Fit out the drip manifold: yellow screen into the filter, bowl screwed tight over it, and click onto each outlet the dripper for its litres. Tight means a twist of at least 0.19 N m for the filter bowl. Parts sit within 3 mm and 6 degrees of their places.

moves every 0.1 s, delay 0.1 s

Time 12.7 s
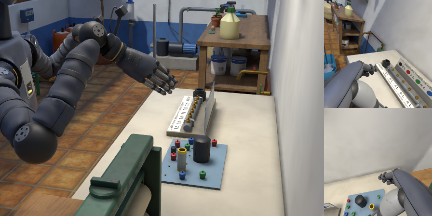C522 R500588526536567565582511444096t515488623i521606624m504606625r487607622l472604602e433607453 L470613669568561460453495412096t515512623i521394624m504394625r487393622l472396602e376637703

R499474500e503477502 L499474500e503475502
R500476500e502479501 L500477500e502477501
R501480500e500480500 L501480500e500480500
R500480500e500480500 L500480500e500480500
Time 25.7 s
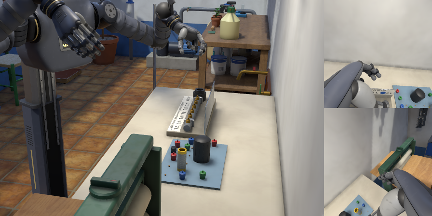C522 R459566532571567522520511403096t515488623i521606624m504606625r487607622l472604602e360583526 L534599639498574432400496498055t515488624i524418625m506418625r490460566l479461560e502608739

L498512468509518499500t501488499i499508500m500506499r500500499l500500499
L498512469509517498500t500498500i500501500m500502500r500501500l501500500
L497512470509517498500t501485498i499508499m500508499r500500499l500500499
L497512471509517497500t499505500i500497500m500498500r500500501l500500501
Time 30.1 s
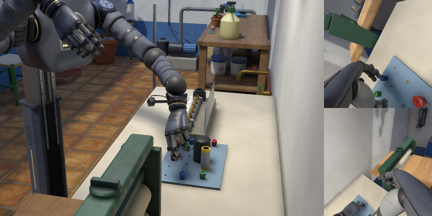C522 R459566532571567522520511403096t515488623i521606624m504606625r487607622l472604602e360583526 L521659545535593486537500593050t514486624i523421626m506420625r490460567l478461560e499610650

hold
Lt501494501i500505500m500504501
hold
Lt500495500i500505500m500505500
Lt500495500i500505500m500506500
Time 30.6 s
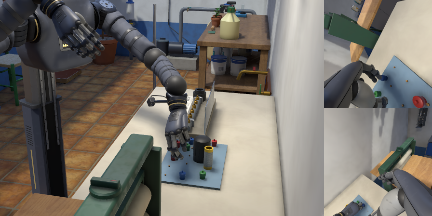C522 R459566532571567522520511403096t515488623i521606624m504606625r487607622l472604602e360583526 L521659545535593486537500593041t515481625i523425626m506424626r490460567l478461560e499610650

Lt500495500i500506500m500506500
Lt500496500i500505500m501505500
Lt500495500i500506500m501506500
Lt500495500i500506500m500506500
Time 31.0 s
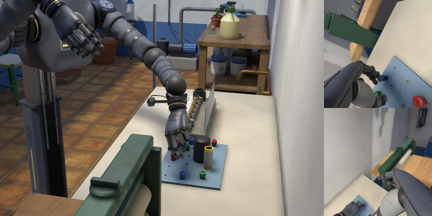C522 R459566532571567522520511403096t515488623i521606624m504606625r487607622l472604602e360583526 L521659545535593486537500593030t515476625i523431626m506431626r490460567l478461560e499610650

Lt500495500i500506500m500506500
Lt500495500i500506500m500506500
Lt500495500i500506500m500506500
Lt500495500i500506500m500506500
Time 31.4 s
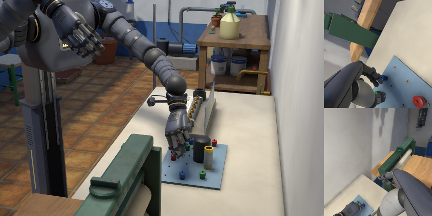C522 R459566532571567522520511403096t515488623i521606624m504606625r487607622l472604602e360583526 L521659545535593486537500593016t515470625i523439626m507438626r490460567l478461560e499610650

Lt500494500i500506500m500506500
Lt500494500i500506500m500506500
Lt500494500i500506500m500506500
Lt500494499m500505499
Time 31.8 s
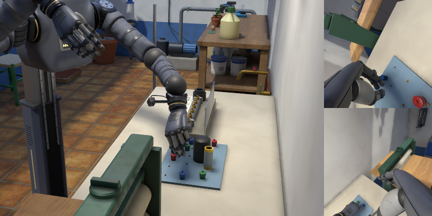C522 R459566532571567522520511403096t515488623i521606624m504606625r487607622l472604602e360583526 L521659545535593486537500593002t515463625i524446626m506446626r490460567l478461560e499610650

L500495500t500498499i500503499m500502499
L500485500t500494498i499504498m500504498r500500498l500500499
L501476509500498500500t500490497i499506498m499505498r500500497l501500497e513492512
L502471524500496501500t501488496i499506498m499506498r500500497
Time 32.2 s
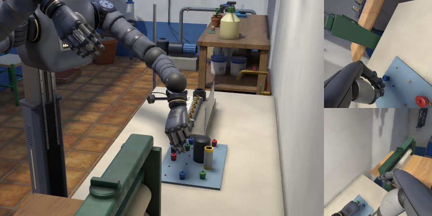C522 R459566532571567522520511403096t515488623i521606624m504606625r487607622l472604602e360583526 L521655545535593486537500593000t515459624i523450625m507450625r490460566l478461560e500609650

L504473538500494501500t500496499i500502499m500502499r500500497l501499497
L506479547500492502500t500497499m500501499r500500497l501500497
L507485551501491502500r500500497l500500498
L507488553501491502500r500499498l500499498
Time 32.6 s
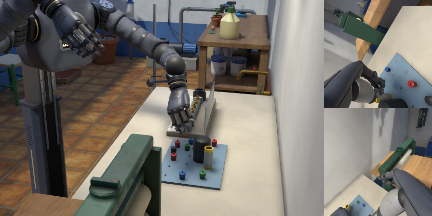C522 R459566532571567522520511403096t515488623i521606624m504606625r487607622l472604602e360583526 L523645562535593489528501596000t515458624i524450625m506450625r490460562l479461556e509608665

L506489553501490502500l500499499
L507491553501490503500
L508492553501490503500
L508494554501489503500
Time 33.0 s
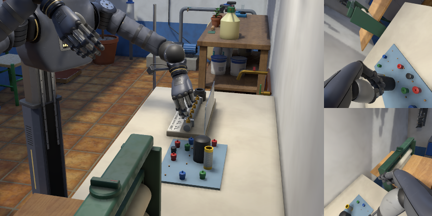C522 R459566532571567522520511403096t515488623i521606624m504606625r487607622l472604602e360583526 L527640587533594495512501599000t515458624i524450625m506450625r490459560l479460554e515610690

L509494554501489502500
L509494553501489502500
L509494553500489503500
L509495553500489503500e495486549
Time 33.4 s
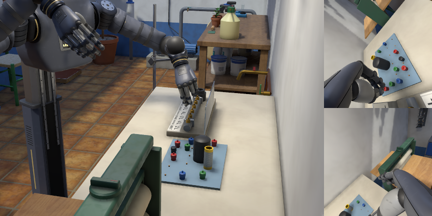C522 R459566532571567522520511403096t515488623i521606624m504606625r487607622l472604602e360583526 L530638607531595500498501600000t515458624i524450625m506450625r490459560l479460554e515609706

L510496553500489502500e493482549
L510496553500489502500
L511496553500488503500
L511496553500488503500
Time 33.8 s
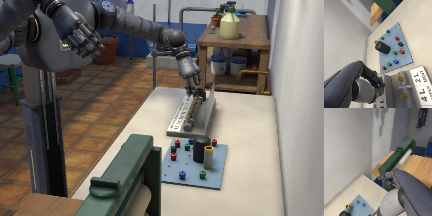C522 R459566532571567522520511403096t515488623i521606624m504606625r487607622l472604602e360583526 L535636630527596504481501598000t515458624i524450625m506450625r490459560l479460554e512602728

L511497552500489502500
L511497552500489502500
L511497553500489503500
L512498553500490502500
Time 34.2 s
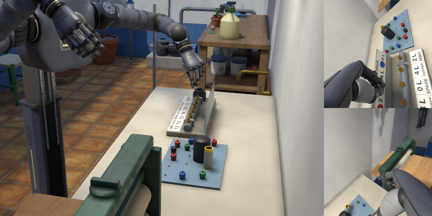C522 R459566532571567522520511403096t515488623i521606624m504606625r487607622l472604602e360583526 L540634652523597508465501594000t515458624i524450625m506450625r490459560l479460554e504589747

L512498553499490502500
L512499553499490502500
L513499553499490502500
L513499552499491502500
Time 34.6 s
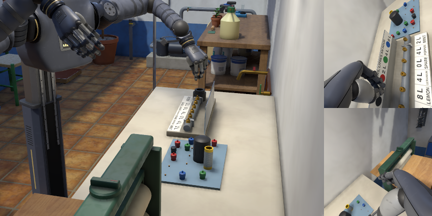C522 R459566532571567522520511403096t515488623i521606624m504606625r487607622l472604602e360583526 L545634675519598510452501588000t515458624i524450625m506450625r490459560l479460554e493568760

L514500552499491501500e477466508
L514501552500491501500
L513503546500493501500
L510505536500495501500
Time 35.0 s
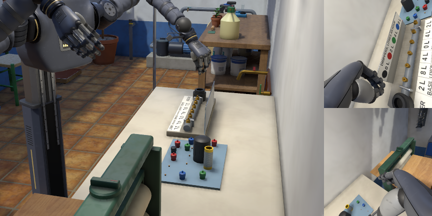C522 R459566532571567522520511403096t515488623i521606624m504606625r487607622l472604602e360583526 L551634697515598511440500580000t515458624i524450625m506450625r490459560l479460554e483552764

L507505523500497501500
L503502510500498500500
L501500502
hold
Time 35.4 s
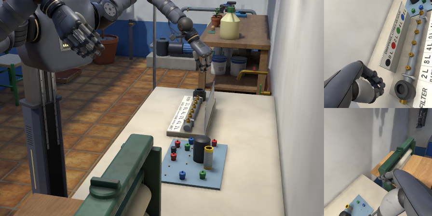C522 R459566532571567522520511403096t515488623i521606624m504606625r487607622l472604602e360583526 L553635705514598511437501578000t515458624i524450625m506450625r490459560l479460554e481548765

hold
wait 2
L499501499
hold
L500500499
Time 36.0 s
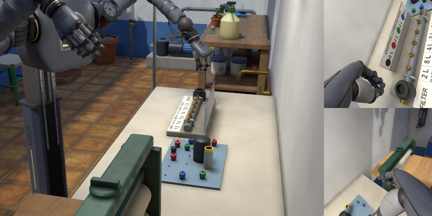C522 R459566532571567522520511403096t515488623i521606624m504606625r487607622l472604602e360583526 L553635705514598511437500578000t515458624i524450625m506450625r490459560l479460554e481548765

hold
hold
L499494491t500497499l500500501
L499489479499499500500t500504500i500495501m500494501r500500502l500500502
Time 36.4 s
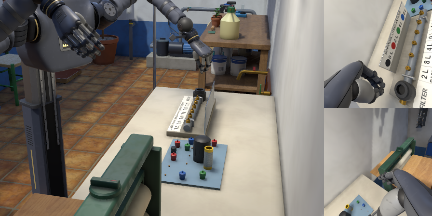C522 R459566532571567522520511403096t515488623i521606624m504606625r487607622l472604602e360583526 L553635704514598511437500578000t515458624i524450625m506450625r490459560l479460554e481548765

L498490464499498500500t500517501i502483502m501481502r500501503l500501504
L498493454498497500500t500526501i501476501m500474501r500502503l500501504
L498495448498496500500t500523500i500477499m500478499r500501503
L498497447498495499500i498486499
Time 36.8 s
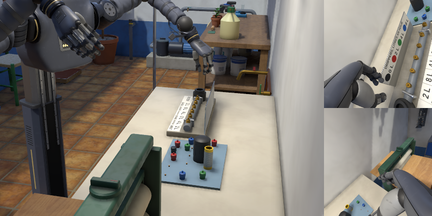C522 R459566532571567522520511403096t515488623i521606624m504606625r487607622l472604602e360583526 L552631685514599509434502575039t515481625i525427626m506425626r490461564l478461559e488559763

L498498447498495499500
L497499447497496499500i499498500r500499501
L497500446497496499500r500499501
L497502446498495499500e528553462
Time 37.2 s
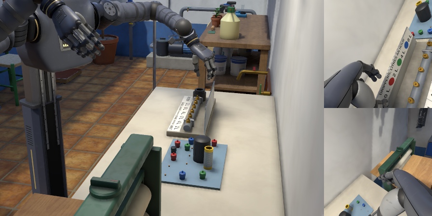C522 R459566532571567522520511403096t515488623i521606624m504606625r487607622l472604602e360583526 L551631665514599507430505571050t515486624i524421626m506421625r490460565l478461559e497576757

L498502446498495500500
L498502446498495499500
L497503447497495499500
L496503447497495499500
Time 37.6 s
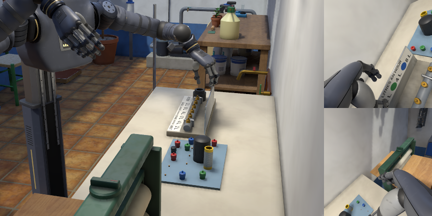C522 R459566532571567522520511403096t515488623i521606624m504606625r487607622l472604602e360583526 L550632642515599505425508565050t515486624i524421626m506421625r490460566l478461559e508597738

L497504447498495499500
L497504447498496498500
L497504447497496498500
L497504447497495499500
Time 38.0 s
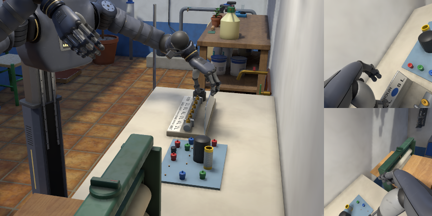C522 R459566532571567522520511403096t515488623i521606624m504606625r487607622l472604602e360583526 L548633620516599502420511560050t515486624i524421626m506421625r490460566l478461559e513608714

L497505447497495499500
L497505447498495498500e499504448
L497506447498495498500
L497506447497495498500
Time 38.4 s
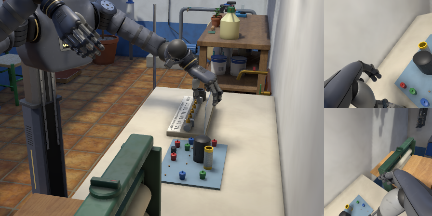C522 R459566532571567522520511403096t515488623i521606624m504606625r487607622l472604602e360583526 L547635597517599500416514553050t515486624i524421626m506421625r490460566l478461559e513612691

L497507448497496499500
L497507448498496499500
L498508448498496498500
L497510448497496498500
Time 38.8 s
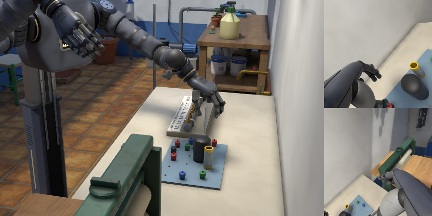C522 R459566532571567522520511403096t515488623i521606624m504606625r487607622l472604602e360583526 L545638574518598499413517547050t515486624i524421626m506421625r490460566l478461559e509612669

L498511449497496498500
L498513451498496499500e475481451
L498515462498497499500e479480460
L499515475e484485472
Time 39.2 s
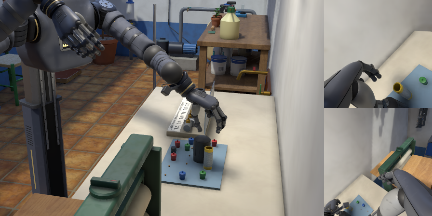C522 R459566532571567522520511403096t515488623i521606624m504606625r487607622l472604602e360583526 L544643553520598497411520541050t515486624i524421626m506421625r490460566l478461559e499606647

L501510488e491492486
hold
hold
hold
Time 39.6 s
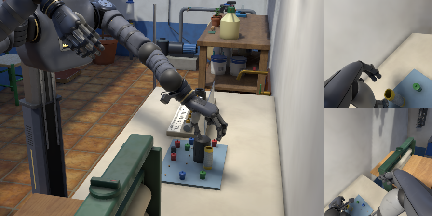C522 R459566532571567522520511403096t515488623i521606624m504606625r487607622l472604602e360583526 L544646548521598496411521540050t515486624i524421626m506421625r490460566l478461559e494601639

hold
hold
L499509500e499500499
L499518500e498500498
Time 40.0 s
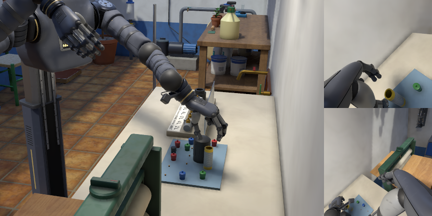C522 R459566532571567522520511403096t515488623i521606624m504606625r487607622l472604602e360583526 L544647548521598496411521540050t515486624i524421626m506421625r490460566l478461559e494602640

L500523500500499500500e496499496
L500523500e495500496
L500519500e495500496
L500514500e495500497
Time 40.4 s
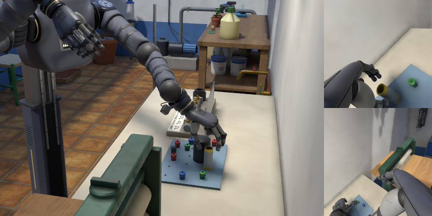C522 R459566532571567522520511403096t515488623i521606624m504606625r487607622l472604602e360583526 L544656548521598497411521540050t515486624i524421626m506421625r490460566l478461559e492602638

L500507500
L500502501
hold
hold
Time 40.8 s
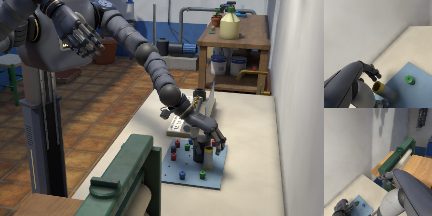C522 R459566532571567522520511403096t515488623i521606624m504606625r487607622l472604602e360583526 L544659548521598496411521540050t515486624i524421626m506421625r490460566l478461559e491602637

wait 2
Lt500495500i500505499m500504500
hold
Lt500495500i500505500m500504500
Lt500496500i500504500m500504500
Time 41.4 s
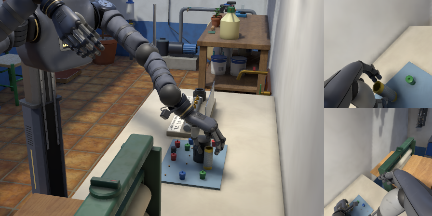C522 R459566532571567522520511403096t515488623i521606624m504606625r487607622l472604602e360583526 L544659548521598496411521540042t515482624i524425625m506424625r490460566l478461559e491602637

Lt500496500i500504500m500504500
Lt500496500i500504500m500504500
Lt500496500i500504500m500504500
Lt500496500i500504500m500504500
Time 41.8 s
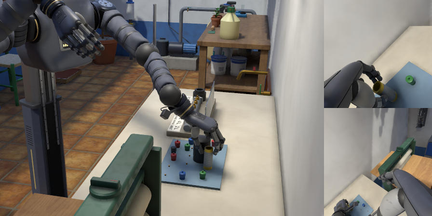C522 R459566532571567522520511403096t515488623i521606624m504606625r487607622l472604602e360583526 L544659548521598496411521540033t515478624i524430625m506429625r490460566l478461559e491602637

Lt500496500i500504500m500504500
Lt500496500i500504500m500504500
Lt500496500i500504500m500504500
Lt500501500i500499500m500504500
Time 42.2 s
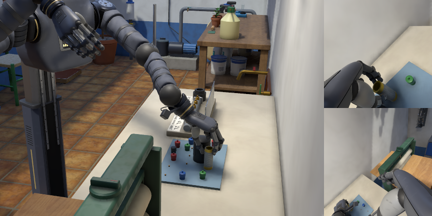C522 R459566532571567522520511403096t515488623i521606624m504606625r487607622l472604602e360583526 L544659548521598496411521540025t515474625i524434625m506434625r490460566l478461559e491602637

Lt500496499i500501500m500501500
Lt500491498i499503499m500501499r500500498l501500499
Lt500490498m500501499r500500497l501500497
Lt500493498m500502499
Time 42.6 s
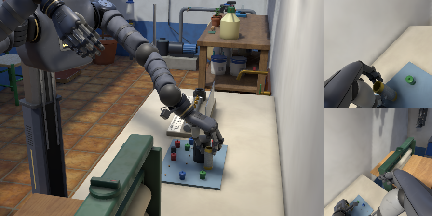C522 R459566532571567522520511403096t515488623i521606624m504606625r487607622l472604602e360583526 L544659548521598496411521540024t515473624i524434625m506434625r490460565l479461559e491602637

L500494500t500493498m500504499r500500497
L500484500i500504499r500500497l500500498
L502470501500501500500l500500498e515487508
L504457503500502500500r500500497l500499498e521482510
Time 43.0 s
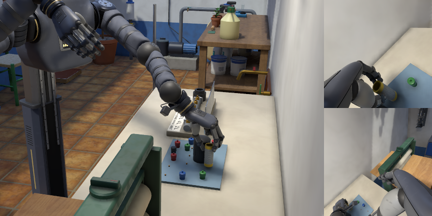C522 R459566532571567522520511403096t515488623i521606624m504606625r487607622l472604602e360583526 L544655548521598496411521540023t515473624i524434625m506434625r491460561l479461555e492601638

L508450506501502501500t501492498l501499498e521479512
L512448510501502501500r500499497l500499498e520479513
L516449514501503501500t501491498i499504499m500504498l500499498e521478516
L518451518501503501500t500490498i499505499m500505498r499499498
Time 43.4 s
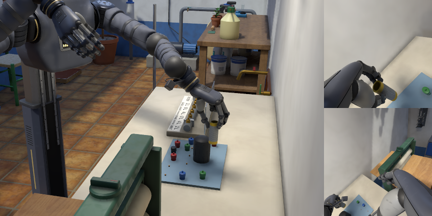C522 R459566532571567522520511403096t515488623i521606624m504606625r487607622l472604602e360583526 L548634551521598496412520543023t516472624i524435625m506434625r491459558l479459553e501593643

L520453523501503501500r499499499l500499499
L522455527501503502500l500499499
L522459532502504502500r500499499
L521462535502504501500
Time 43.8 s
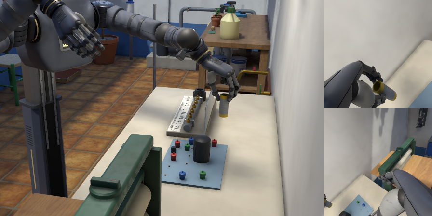C522 R459566532571567522520511403096t515488623i521606624m504606625r487607622l472604602e360583526 L557614561518598497414517547023t515472624i524435625m507434625r490458557l478458551e510585652

L520465539502503501500
L518469542501503501500e517488536
L516472545501504501500e516489540
L514475548502504501500e513492542
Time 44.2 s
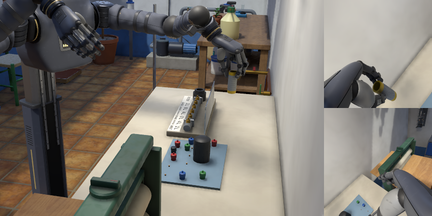C522 R459566532571567522520511403096t515488623i521606624m504606625r487607622l472604602e360583526 L565600578517598498416516552023t515472624i524435625m507434625r490458556l478458551e518579665

L512477550502504502500e510495542
L510480551502504502500e508495543
L507484552502504501500e506497544
L504487554502504501500e503500546
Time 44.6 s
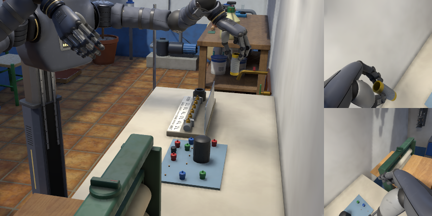C522 R459566532571567522520511403096t515488623i521606624m504606625r487607622l472604602e360582526 L570591599515599500419513558023t515472624i524435625m507435625r490458556l478458551e523576684

L502490555501504502500e500500549
L500493555501503502500
L498496555502503501500
L495499555502504501500
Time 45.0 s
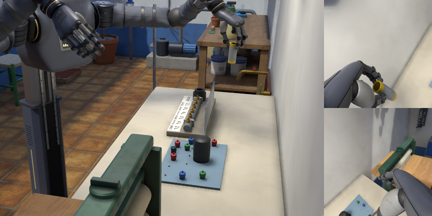C522 R459566532571567522520511403096t515488623i521606624m504606625r487607622l472604602e360583526 L571587623514599501422511562023t515472624i524435625m507435625r490458556l478458551e524576704

L493501555502504501500
L492504555502504502500
L491507554502504502500
L489510553502504501500
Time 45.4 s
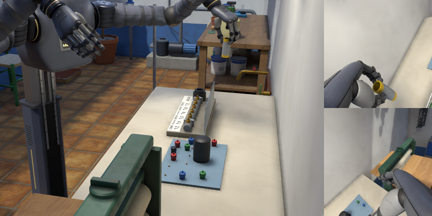C522 R459566532571567522520511403096t515488623i521606624m504606625r487607622l472604602e360583526 L568588646513599503426508567023t515472624i524435625m507435625r490458556l478458551e518577726

L488513552502504501500
L487517551502504501500
L486520550502503501500
L485524548502503501500
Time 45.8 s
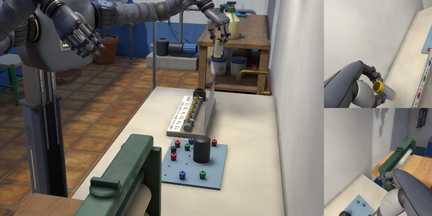C522 R459566532571567522520511403096t515488623i521606624m504606625r487607622l472604602e360583526 L563594669513599505430506571023t515472624i524435625m507434625r490458556l478458551e506575747

L484528545501503502500
L484532541501503501500e459480531
L485537537501503501500e463481523
L487541533501503501500t501489498i499505499r500499500e469484517
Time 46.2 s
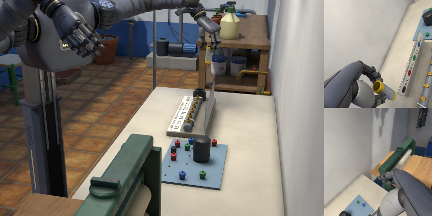C522 R459566532571567522520511403096t515488623i521606624m504606625r487607622l472604602e360583526 L556609689512599506434503575023t515472624i524435625m507434625r490458556l478458551e485565766

L489546528502503501500
L491549520502503500500
L494546513501503500500
L497538507501502501500
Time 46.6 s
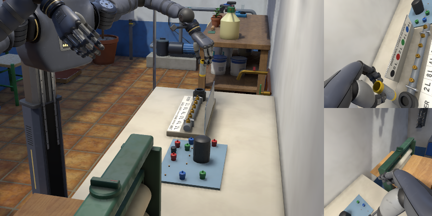C522 R459566532571567522520511403096t515488623i521606624m504606625r487607622l472604602e360583526 L553627698511599508436501577022t516472625i524435625m507434625r490457556l478458551e479561769

L499525503
L499512500
L500502500
hold
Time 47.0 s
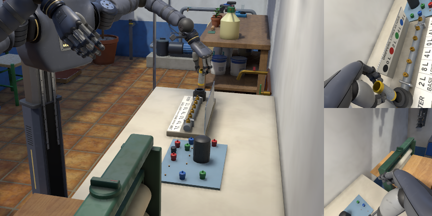C522 R459566532571567522520511403096t515488623i521606624m504606625r487607622l472604602e360583526 L552636699511599508437500578022t516472625i524435625m507434625r490457556l478458551e480561768

hold
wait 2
L501499500
hold
hold
